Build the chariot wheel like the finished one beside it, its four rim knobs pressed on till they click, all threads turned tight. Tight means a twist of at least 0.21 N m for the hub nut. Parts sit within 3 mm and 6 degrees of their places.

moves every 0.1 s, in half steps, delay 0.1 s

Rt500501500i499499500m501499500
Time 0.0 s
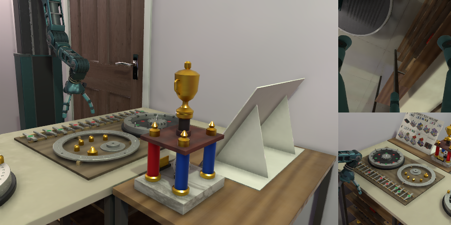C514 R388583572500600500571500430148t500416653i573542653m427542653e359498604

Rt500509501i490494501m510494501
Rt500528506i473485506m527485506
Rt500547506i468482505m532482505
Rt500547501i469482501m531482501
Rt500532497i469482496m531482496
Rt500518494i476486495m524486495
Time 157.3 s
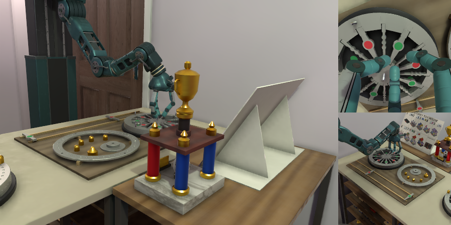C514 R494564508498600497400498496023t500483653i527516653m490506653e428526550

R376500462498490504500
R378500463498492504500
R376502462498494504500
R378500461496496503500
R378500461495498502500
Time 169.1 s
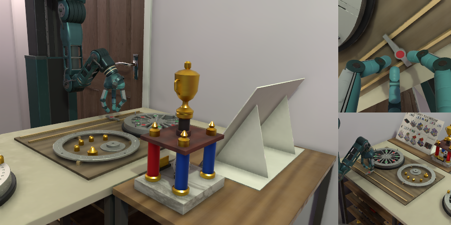C514 R441572549500600500404500529024t500484652i528516653m489506652e382550591

R500512500500500500500
hold
hold
R500504500500502500500
R500510500
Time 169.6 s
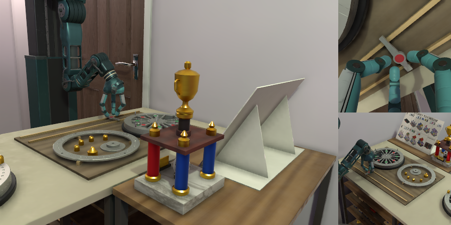C514 R440576549500600500405500530024t500484652i528516653m489506652e380550592

R500514500500502500500
R500516500
R500516500
R502512501
hold
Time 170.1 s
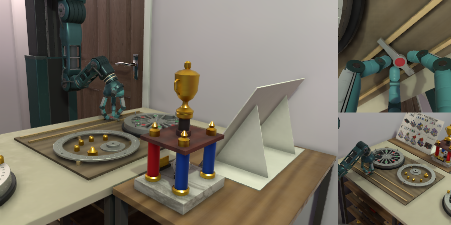C514 R440580549500600500405500531024t500484652i528516653m489506652e378550594

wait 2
Rt500504500i494496500
hold
Ri494496500
Ri493496499
Rt500502500i493496499
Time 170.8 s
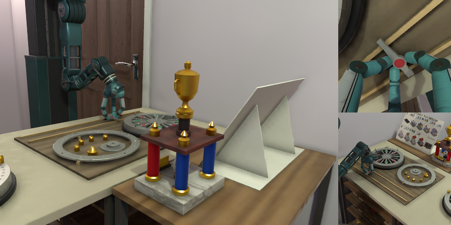C514 R441580550500600500405500531019t500487652i525514654m489506653e378550594

Ri493496498m501499500
Rt500503500m502499500
Rt500504499
Rm503498498
hold
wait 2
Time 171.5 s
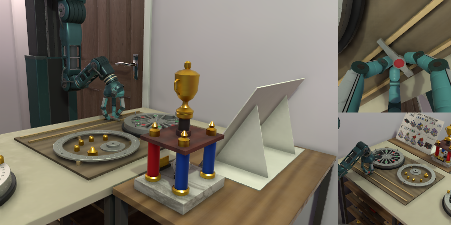C514 R441580550500600500405500531018t500488653i523513654m489506653e378550594

hold
R500502500
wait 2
R500480500496496500500
R504460500490488502500
R514446498478466504500
R523446498465446512500
R529454501458430517500
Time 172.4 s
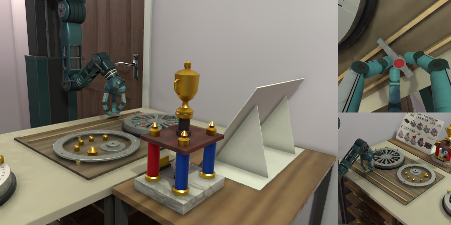C514 R442573549499600492402501520018t500488653i523514654m489506653e380550592

R534462499455422522500
R537470498454420524500
R537476498453420526500
R537480498453420526500
R539484497454420529500
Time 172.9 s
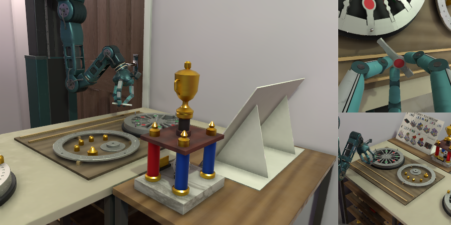C514 R450563548500587451412477458018t500488653i523514654m489506652e387550588

R540486496456422529500
R541488494455420531500
R541492494455420531500
R541494494454422533500
R544496493456422534500
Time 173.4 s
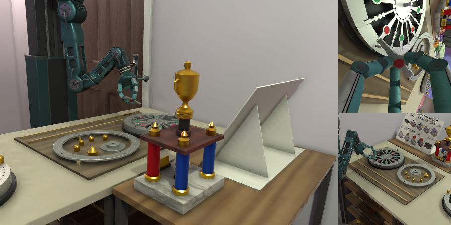C514 R461559546525565428467435431018t500488653i523514654m489506652e390550588

R547496492457422537500
R548498488459420537500
R550500489459420537500
R550500489461420538500
R552498490461422541500
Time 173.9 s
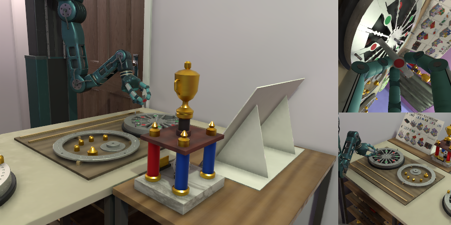C514 R474559544557550435534414463018t500488653i523514654m489506652e393549587

R553498489462422544500
R555498489465422547500
R555500489469422549500
R555502489473424554500
R555504489477426558500
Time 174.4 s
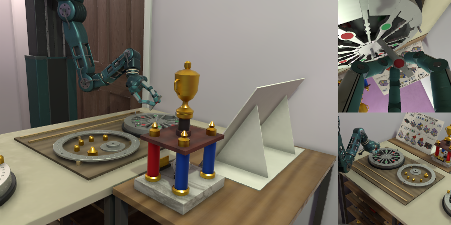C514 R489559541571561465570434527018t500488653i523514654m489506652e406547583

R552506490482428563500
R550512489486430567500
R548518493489432566500
R541522494493436563500
R534524495496442561500
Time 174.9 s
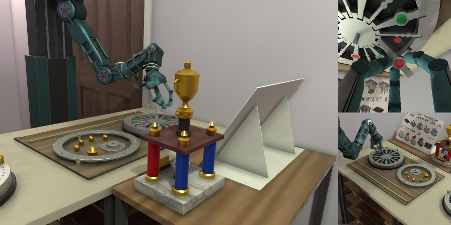C514 R501562539541591492559480578018t500488653i523514654m489506652e431534575

R526528497498452553500
R518532500501462543500
R509536500501478525500
R503532499501490512500
R497522501
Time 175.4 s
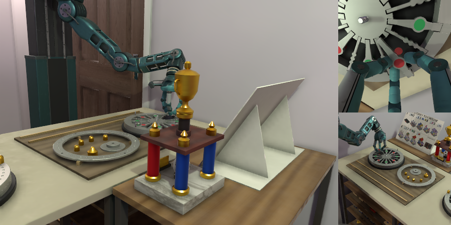C514 R507570539501600500528499596018t500488653i523514654m489506652e447519572

hold
hold
hold
R502502501498500504500
R502504501496502507500
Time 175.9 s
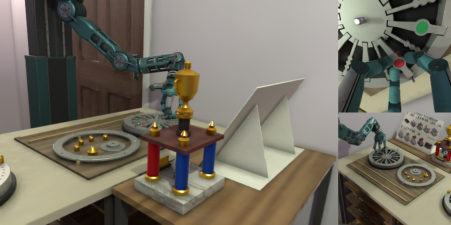C514 R506573539500600500527500596018t500488653i523514654m489506652e447519572

R502506501
R502508501
R500508500
R500506500
hold
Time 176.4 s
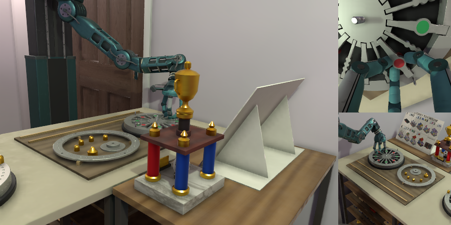C514 R507574539497600499527502596018t500488653i523514654m489506652e449516573

hold
hold
Rt500500498i506503500m497502500
Rt500500497m496503500
Rt500501497i506503500m495503500
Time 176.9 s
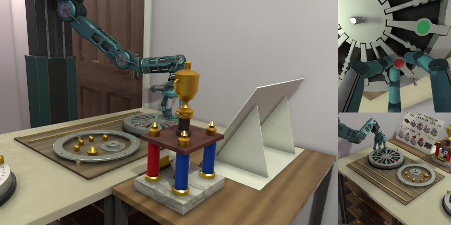C514 R507575539497600499527502596019t500488653i524514654m489506652e449516573

R500500500i502501500m499501500
Rt500500501i500500501m501499500
Rt500500502i498499501
Ri497498501
Ri497498500m501499500
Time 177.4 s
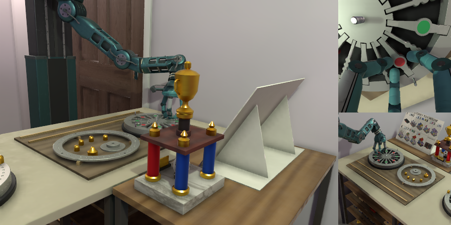C514 R507575539497600499527502596024t500488652i528516655m486508652e449516573

Ri499500499
hold
Ri502501499
hold
Rt500500501i501500500
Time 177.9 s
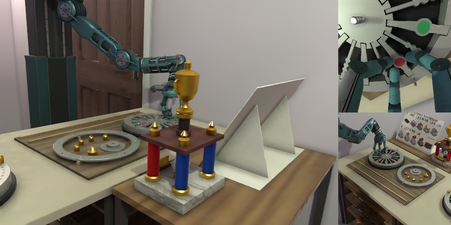C514 R507575539497600499527502596022t500488652i526515654m487507652e449516573

hold
R500490500t500501500e501488498
R500476500e501474498
R500466500t500500499e501464498
R500470500m499500500e501468498
Ri501500499
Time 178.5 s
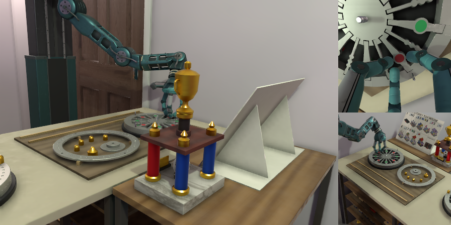C514 R507571539497600499527502596022t500488653i527516654m487507652e449512573

R500496500
Ri501501499
hold
hold
R496480498
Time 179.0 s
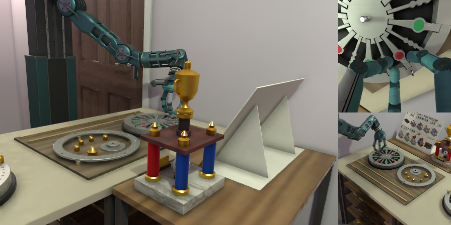C514 R507569539497600499527502596024t500488652i528516653m487508652e449510573

R491460491502498501500m499500500
R473462464502492501500
R451476437500488500500
R430490416500484500500
R422496405501480498500
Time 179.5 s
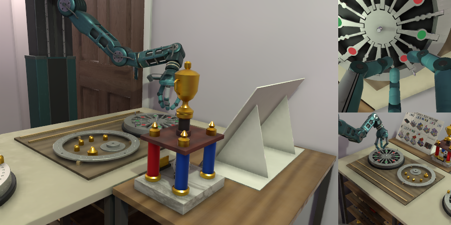C514 R502562532497600499523502597024t500488652i528516653m486508652e445514570

R420500401501480498500
R420500401500480500500
R422500402500480500500
R422500402500480500500
R422500402501480498500
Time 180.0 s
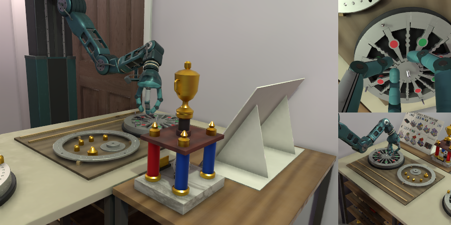C514 R481561507498600500505500600024t500488652i528516653m486508652e430523559

R422500402501480498500
R421500404500480500500
R421500404498480499500
R422502405498480499500
R427504409499482497500
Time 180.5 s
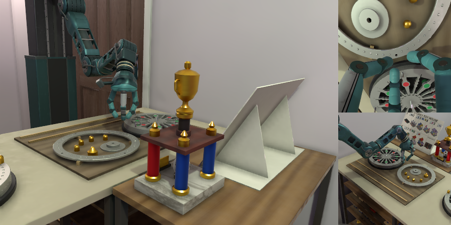C514 R463562484498600500489499599024t500488652i528516653m486508652e419524547

R437514421501484498500
R449526436500486500500
R467538459
R484540478498496499500
R494526495
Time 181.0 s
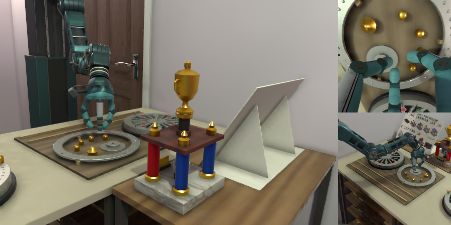C514 R446567463499600501474499597024t500488652i528516653m486508652e411520537

R496510498
hold
R500500500
Rt500489500i510506500m490506500
Rt500474501i528516501m482510501
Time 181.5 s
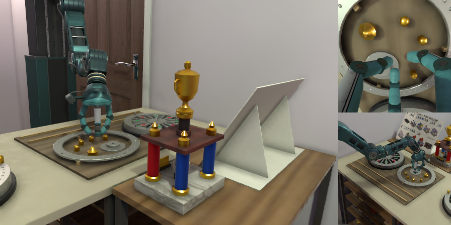C514 R445570462500600500473500596024t500488652i528516653m486508652e410521537

Rt500463504i531518500m471516505
Rt500454501i531518496m469518503
Rt500458497i524514495m469518500
Rt500467494i518510495m469518494
Rt500478495i513507497m472516492
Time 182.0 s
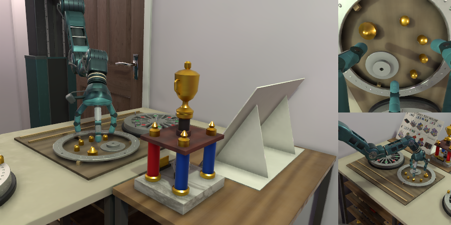C514 R445570462500600500473500596118t500433655i567539651m450529656e410521537

Rt500485496i511506496m478513492
Rt500488496i508505497m485509494
Rt500490496m491505496
Rt500494497
hold
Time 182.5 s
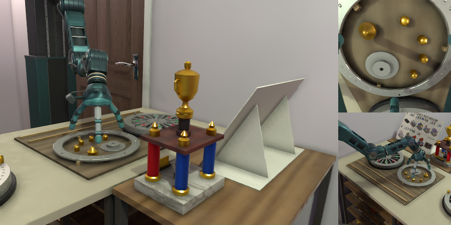C514 R445570462500600500473500596148t500405647i584549646m417548647e410521537

hold
R500510500
R500522500
R500530500
R500532500
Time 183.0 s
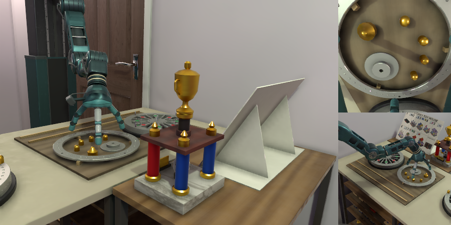C514 R445572462500600500473500596148t500402645i585549646m416549646e410521537

R500532500
R500532500
R500528500
R500522500
R500512500
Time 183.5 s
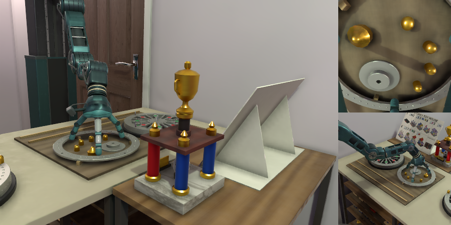C514 R445580462500600500473500596148t500402645i585549646m416549646e410521538

hold
hold
Rt500487491i507504495m494504496
Rt500486490i512507490m487507490
hold
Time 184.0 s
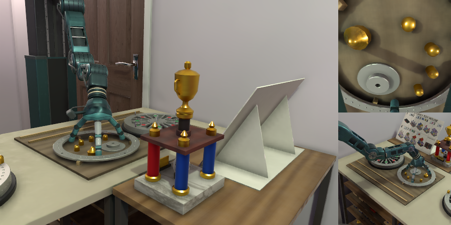C514 R445582462500600500473500596148t500396641i588551644m413550644e410521538

Rt500491492i510506491m490506491
Rt500491493i512507490m489507490
Ri514508488m487508489
Rt500490493i515508487m485509487
Rt500489492i516509485m484509485
Rt500488491i517510484
hold
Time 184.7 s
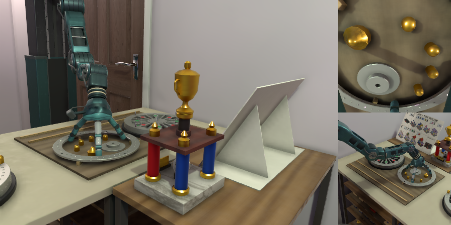C514 R445582462500600500473500596148t500394640i589551643m411551644e410521538

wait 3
R500498500
hold
hold
R500476500
R502452501
R510430512
R520426528
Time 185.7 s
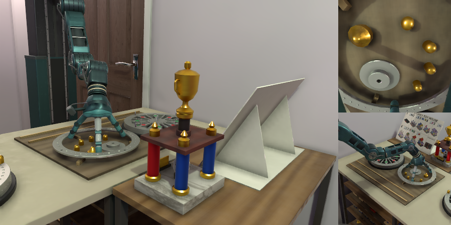C514 R445578462500600500473500596148t500394640i589551644m411551645e410521538

R539446551
R555476573
R562494582
R563496583
R563498583
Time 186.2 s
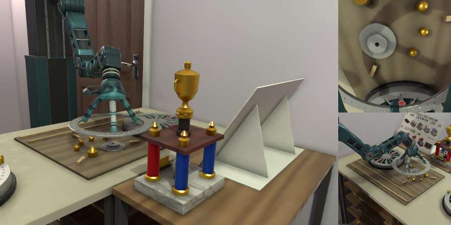C514 R455567476500600500473500596148t500394640i589551644m411551645e414525546

R563500583
R562498582
R562498582
R562498582
R562498581
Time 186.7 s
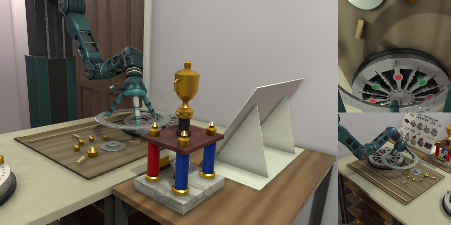C514 R472567497500600500474500596148t500394640i589551644m411551645e420528557

R562498582
R561498580
R553500572
R545504558
R529512539
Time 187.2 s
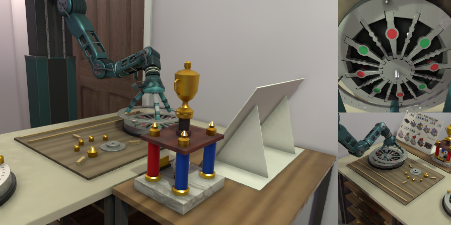C514 R488568518500600500473500596148t500394640i589551644m411551645e427528566

R516518522
R504514509
R501504503
hold
hold
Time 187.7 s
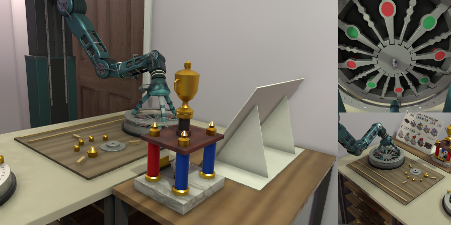C514 R492571524500600500473500596148t500394640i589551644m411551645e429528568

R500496500500498500500
R499496502
R499498502
R499502502
R500506500
R500508500
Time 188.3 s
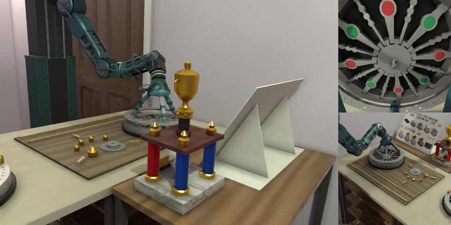C514 R492572524500600500472500596148t500394640i589551644m411551645e429528568

R498508499
R500508500
R500508500
R500504500
R500502500
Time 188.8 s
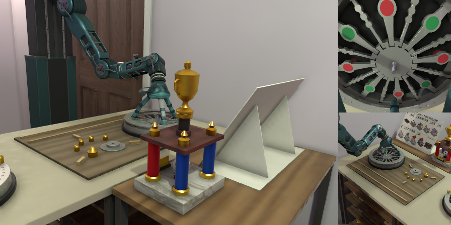C514 R492574524500600500473500596148t500394640i589551644m411551645e428528568

hold
hold
hold
Rt500508505i497498500m491505491
Ri498499499m490506490
Rt500508505i499499498m490506490
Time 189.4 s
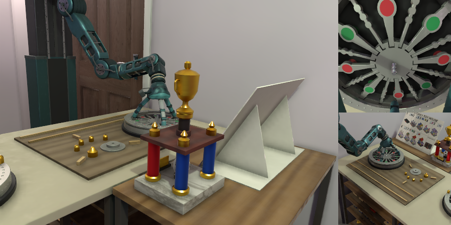C514 R492575524500600500472500596148t500395641i588551644m411552644e428528568

R501500503501500498500i499500500m490506490
Rt500501501i501500501
hold
hold
hold
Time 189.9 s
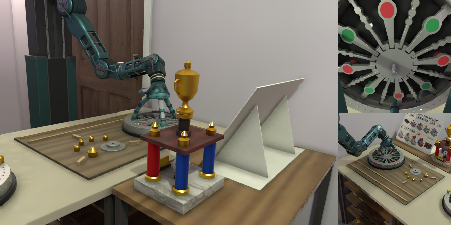C514 R492575524500600500473500596148t500402646i587550644m408553642e428528569

hold
R503488504
R503476504
R503464504
R503456504
R504456504
R504462504
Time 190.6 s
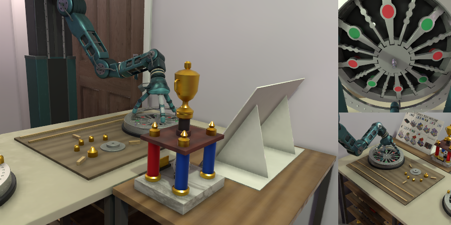C514 R491570524500600500473500596148t500403646i587550644m409553643e429527568

R504476504
hold
R505496507
hold
R505498507
R505504507
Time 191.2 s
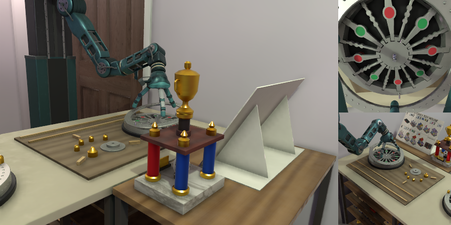C514 R491564523499600499473500596148t500403646i587550644m411551644e430526568

R504512506
R504516506
R504516504
R504516504
R503518504
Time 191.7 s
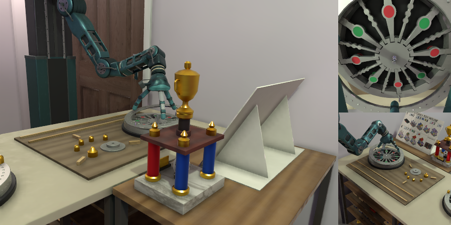C514 R492567523499600499473500596148t500403646i587550644m410552644e430527568

R502518505m489506489
R502518505
R504516504
R503516504
R503516504
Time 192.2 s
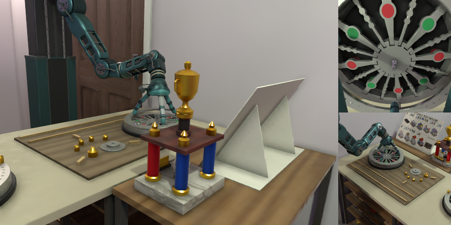C514 R492571524499600500473500596148t500403646i587550644m409553643e429528568

R503516504
R503510504
hold
hold
hold
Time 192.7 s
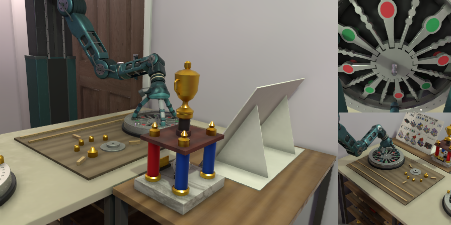C514 R492575524500600500472500596148t500402646i587550644m409553643e428528569

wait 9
R500500500
R499500497
R499500497
R499498497m491505490
R499498497
Ri501501499
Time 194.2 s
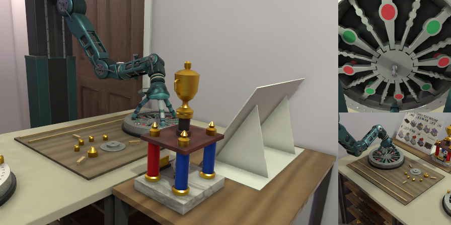C514 R491575523500600500472500596148t500402646i587550644m407554641e428528568

hold
hold
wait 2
R497502501
R497502501i500500501
R497502501499500502500
